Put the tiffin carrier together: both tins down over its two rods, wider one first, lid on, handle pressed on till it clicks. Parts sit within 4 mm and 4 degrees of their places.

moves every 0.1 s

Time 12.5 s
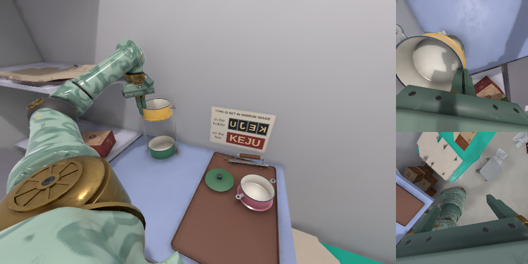C534 R600563221500600500559500419110e605524151 L440570388500600500419500442003e409543330 E554533

hold
L500502498501499498500
L500510497501498498500
L499519497
L500525497
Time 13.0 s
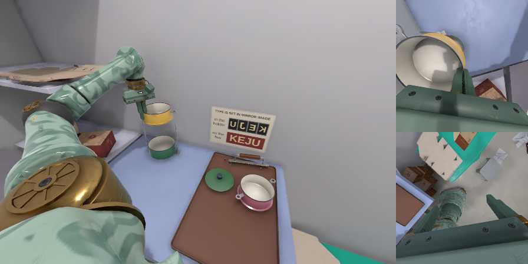C533 R600563221500600500559500419110e605524151 L440577387501600501420501440003e407545328 E554533

L500525498
L500521499
L500513500
L500505499
L500500499501499499500
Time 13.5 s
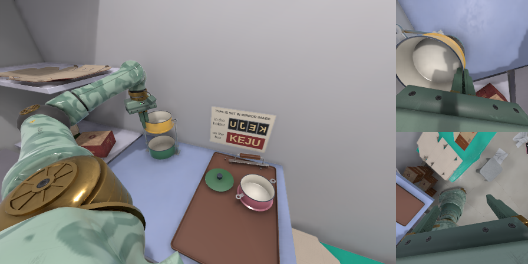C534 R600563221500600500559500419110e605524151 L440586387501600501420501440003e405547326 E554533

hold
hold
L500501499
L499505498500500500500
L499507498
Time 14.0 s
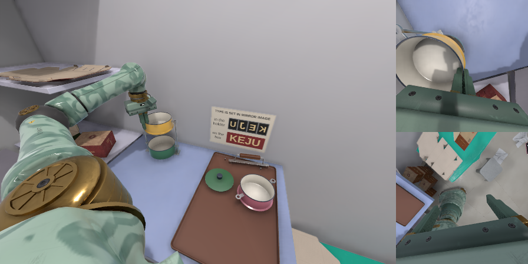C534 R600563221500600500559500419110e605524151 L440587387501600500420501440003e405547326 E554533

L500508499
L500508500
L500510500
L500516499
L500523499
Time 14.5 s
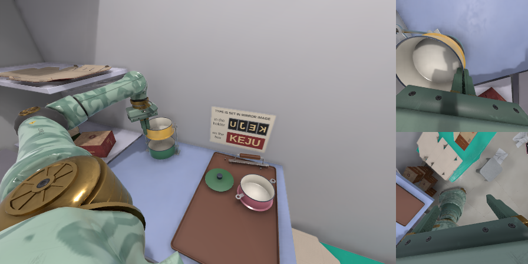C533 R600563221500600500559500419110e605524151 L440594387501600500420501440003e404548325 E554533

L500527499
L500526500
L500521499
L500515499
L500511499
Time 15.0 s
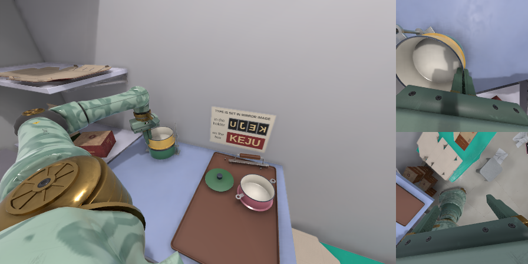C534 R600563221500600500559500419110e605524151 L440608387501600500420501440003e404549325 E554533

L500508500
hold
hold
hold
L500499499500500500533
hold
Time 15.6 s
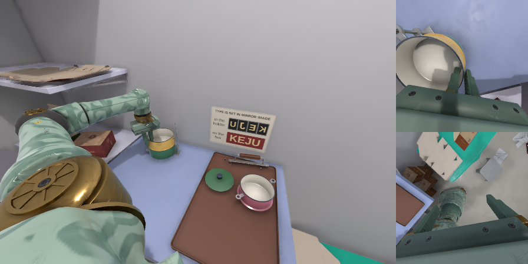C533 R600563221500600500559500419110e605524152 L440610387501600500420501440029e404549325 E554533

hold
hold
L500495500
L500486500
L500473500e500500500
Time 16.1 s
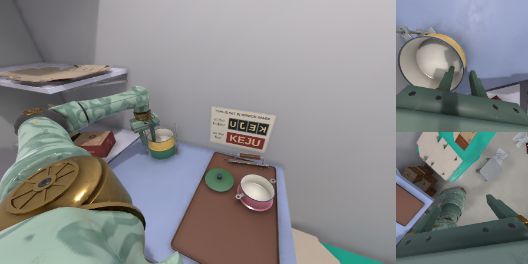C533 R600563221500600500559500419110e605524151 L440607387501600500420501440036e404548325 E554533

L499460499e502498502
L499450500e503495503
L500446500
L508450495500499501500
L521460486499497501500
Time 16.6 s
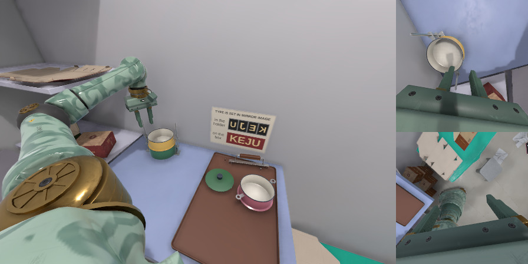C533 R600563221500600500559500419110e605524152 L443580385500600501421501439036e405546327 E554533

L533474478499495500500
L542489472499493500500
L546498469499493501500
L548502468499493500500
L548505468499493500500
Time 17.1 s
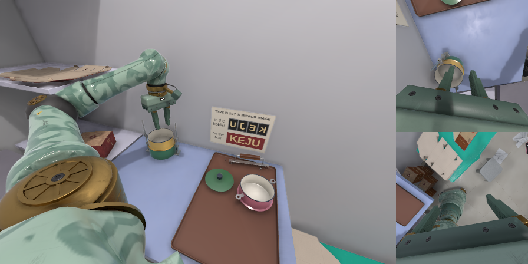C533 R600563221500600500559500419110e605524152 L465576371499600501429500430036e409542330 E554533

L547508468499493500500
L547511468499492499500
L547513468500492499500
L546514469500493500500
L546514468499493500500
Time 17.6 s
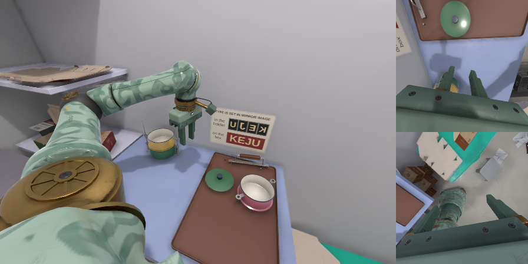C533 R600563221500600500559500419110e605524152 L488581356499600501438500421036e421543339 E554533

L546514469499493499500
L546514469499493499500e539505518
L546514469500493499500
L545513469500493499500
L545514469500493499500
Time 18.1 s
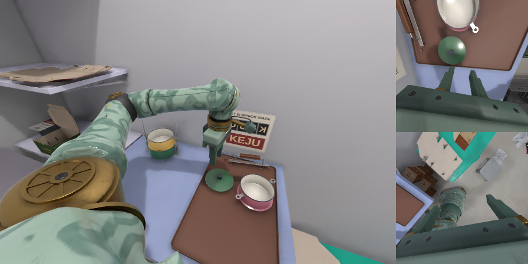C533 R600563221500600500559500419110e605524152 L515590339499600500451500413036e443546348 E554533

L545514469500493500500
L546513469500493500500
L546514469500493499500
L542517471500494499500
L538521474499494499500
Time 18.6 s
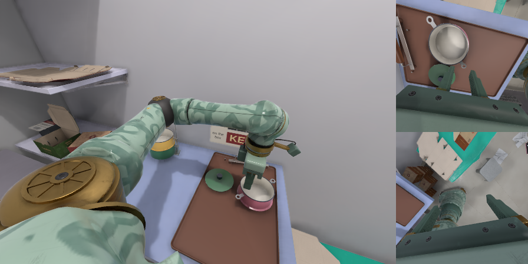C533 R600563221500600500559500419110e605524152 L539598323499600501462500408036e471550350 E554533

L529522481499496499500
L516521489500498499500
L506515496
L501507499
hold
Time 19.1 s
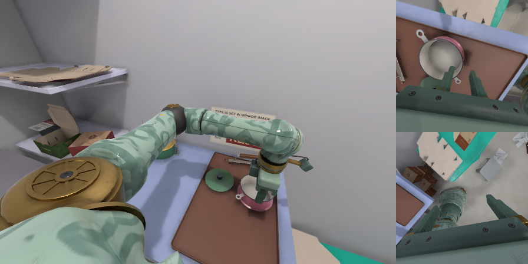C533 R600563221500600500559500419110e605524152 L545606319499600500465500406036e480555348 E554533

hold
hold
L500507500
L500516500500499500500
L500524500
L499527500
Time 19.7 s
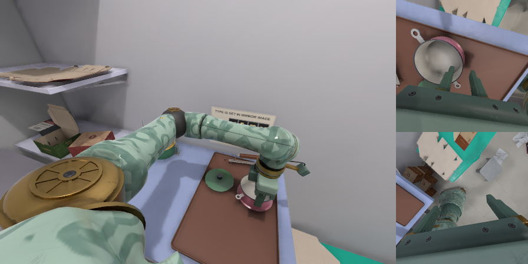C533 R600563221500600500559500419110e605524152 L545611319499600500465500406036e480559347 E554533

L499523500
L499517500
L500509499
L500503499
hold
